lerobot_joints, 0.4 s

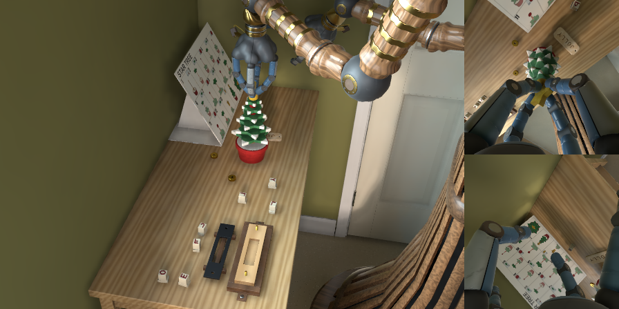R joints -4 -17 18 112 0 -58 -109, 558 -422 232, 58 -22 -78, -3 96 -29, 59, tips 0 -39 178, 146 0 158, 0 40 179, -146 0 157. L joints -39 18 8 86 -3 -104 133, 583 -76 259, 1 0 -100, 23 -97 0, 24, tips 0 22 178, 13 0 179, -1 -22 178, -14 0 178. Torso joints 716. Base. Camera 68 1177 1034, 34 -72 -60, -91 -42 0
{"right_j1.pos": -4.1, "right_j2.pos": -17.0, "right_j3.pos": 18.4, "right_j4.pos": 112.0, "right_j5.pos": -0.4, "right_j6.pos": -57.6, "right_j7.pos": -108.7, "right_grip.pos": 30, "right_thumb_x.pos": 0.0, "right_thumb_y.pos": -39.2, "right_thumb_z.pos": 178.5, "right_index_x.pos": 145.6, "right_index_y.pos": 0.0, "right_index_z.pos": 157.7, "right_middle_x.pos": -0.2, "right_middle_y.pos": 39.7, "right_middle_z.pos": 178.8, "right_ring_x.pos": -146.0, "right_ring_y.pos": -0.1, "right_ring_z.pos": 157.3, "left_j1.pos": -38.8, "left_j2.pos": 18.3, "left_j3.pos": 8.5, "left_j4.pos": 86.1, "left_j5.pos": -2.9, "left_j6.pos": -103.6, "left_j7.pos": 133.2, "left_grip.pos": 12, "left_thumb_x.pos": 0.0, "left_thumb_y.pos": 22.2, "left_thumb_z.pos": 178.2, "left_index_x.pos": 13.0, "left_index_y.pos": 0.1, "left_index_z.pos": 178.7, "left_middle_x.pos": -0.7, "left_middle_y.pos": -21.8, "left_middle_z.pos": 178.4, "left_ring_x.pos": -13.7, "left_ring_y.pos": 0.2, "left_ring_z.pos": 178.2, "t1.pos": 716.4, "forward.pos": 0.0, "left.pos": 0.0, "turn_left.pos": 0.0}

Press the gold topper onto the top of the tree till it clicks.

{"right_j1.pos": -4.1, "right_j2.pos": -17.0, "right_j3.pos": 18.4, "right_j4.pos": 112.0, "right_j5.pos": -0.4, "right_j6.pos": -57.6, "right_j7.pos": -108.7, "right_grip.pos": 31, "right_thumb_x.pos": 0.0, "right_thumb_y.pos": -39.3, "right_thumb_z.pos": 178.5, "right_index_x.pos": 145.0, "right_index_y.pos": 0.0, "right_index_z.pos": 158.6, "right_middle_x.pos": -0.2, "right_middle_y.pos": 40.2, "right_middle_z.pos": 178.9, "right_ring_x.pos": -146.0, "right_ring_y.pos": -0.1, "right_ring_z.pos": 157.3, "left_j1.pos": -38.8, "left_j2.pos": 18.2, "left_j3.pos": 8.5, "left_j4.pos": 85.0, "left_j5.pos": -2.9, "left_j6.pos": -102.7, "left_j7.pos": 133.2, "left_grip.pos": 5, "left_thumb_x.pos": 0.0, "left_thumb_y.pos": 19.0, "left_thumb_z.pos": 176.8, "left_index_x.pos": 7.0, "left_index_y.pos": -0.5, "left_index_z.pos": 175.7, "left_middle_x.pos": -1.0, "left_middle_y.pos": -15.8, "left_middle_z.pos": 175.4, "left_ring_x.pos": -8.6, "left_ring_y.pos": 0.2, "left_ring_z.pos": 175.2, "t1.pos": 716.4, "forward.pos": 0.1, "left.pos": 0.0, "turn_left.pos": 0.0}
